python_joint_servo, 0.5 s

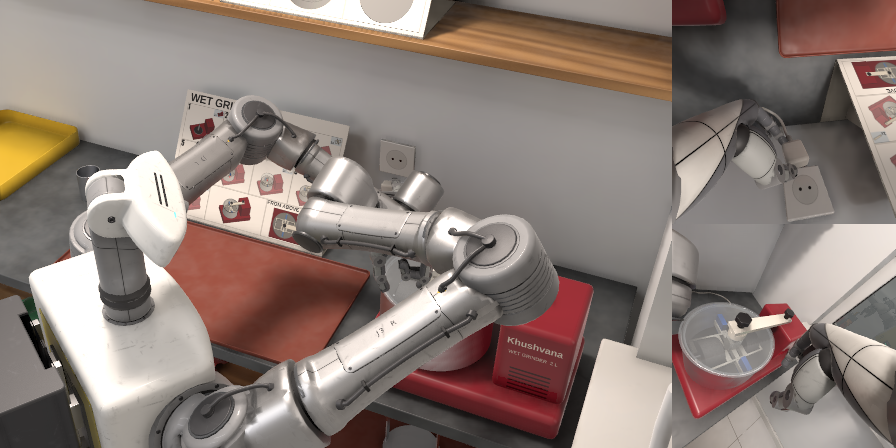R joints 115 44 -84 132 88 -98 137, 506 -18 293, -1 0 -100, 89 -45 -1, 27, tips 14 20 134, 16 80 135, 7 47 80, -11 44 71. L joints 89 47 -104 87 57 -86 -44, 772 362 156, 41 91 -10, -8 14 99, 20, tips 14 -24 134, 17 -74 135, 7 -48 68, -11 -47 60. Torso joints 710. Base. Camera -170 -860 1197, 44 68 -59, 84 -54 1
right.servo_j([2.016, 0.764, -1.463, 2.309, 1.533, -1.705, 2.387])
right.gripper.move(0.027)
right.move_thumb(0.014, 0.020, 0.134)
right.move_index(0.016, 0.080, 0.135)
right.move_middle(0.007, 0.047, 0.080)
right.move_ring(-0.011, 0.044, 0.071)
left.servo_j([1.550, 0.814, -1.810, 1.515, 0.993, -1.507, -0.762])
left.gripper.move(0.020)
left.move_thumb(0.014, -0.024, 0.134)
left.move_index(0.017, -0.074, 0.135)
left.move_middle(0.007, -0.048, 0.068)
left.move_ring(-0.011, -0.047, 0.060)
torso.move(0.710)
base.move(0.000, 0.000, 0.000)

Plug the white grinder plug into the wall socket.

right.servo_j([2.016, 0.765, -1.463, 2.310, 1.534, -1.705, 2.388])
right.gripper.move(0.028)
right.move_index(0.017, 0.081, 0.135)
right.move_middle(0.007, 0.047, 0.079)
left.servo_j([1.555, 0.709, -1.860, 1.307, 1.022, -1.542, -0.933])
left.gripper.move(0.005)
left.move_thumb(0.018, -0.065, 0.118)
left.move_index(0.023, -0.032, 0.116)
left.move_middle(0.007, -0.048, 0.067)
